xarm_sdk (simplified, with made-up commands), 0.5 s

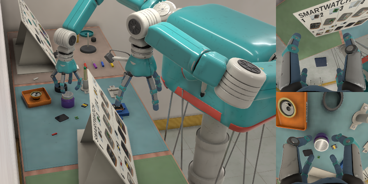R 327 -528 86, 0 0 -100, -67 74 0, 68, tips 0 -41 123, 40 0 122, 0 41 122, -40 0 123. L 417 48 364, 0 0 -100, 0 -100 0, 126, tips 0 73 123, 73 0 123, 0 -73 123, -73 0 123. Base. Camera 1090 857 991, -55 -66 -51, -79 61 5
right.set_servo_cartesian([327.0, -527.8, 85.6, 180.0, 0.3, -137.8])
right.set_gripper_position(460)
right.move_thumb(0.0, -40.9, 122.5)
right.move_index(40.4, 0.0, 122.5)
right.move_middle(0.0, 40.7, 122.5)
right.move_ring(-40.3, 0.0, 122.7)
left.set_servo_cartesian([416.5, 48.4, 364.1, 180.0, 0.1, 0.0])
left.set_gripper_position(850)
left.move_thumb(0.0, 72.7, 123.1)
left.move_index(72.8, 0.0, 123.1)
left.move_middle(0.0, -72.8, 123.1)
left.move_ring(-72.8, 0.0, 123.1)
base.move(0.0, 0.0, 0.0)

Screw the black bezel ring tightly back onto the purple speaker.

right.set_servo_cartesian([299.7, -622.5, 77.1, 179.8, 0.1, -131.5])
right.set_gripper_position(476)
right.move_thumb(0.0, -41.9, 123.5)
right.move_index(42.0, 0.0, 123.5)
right.move_middle(0.0, 42.3, 123.5)
right.move_ring(-41.3, 0.0, 122.6)
left.set_servo_cartesian([416.4, 48.2, 364.2, 180.0, 0.1, 0.0])
base.move(-0.2, 0.0, 0.0)
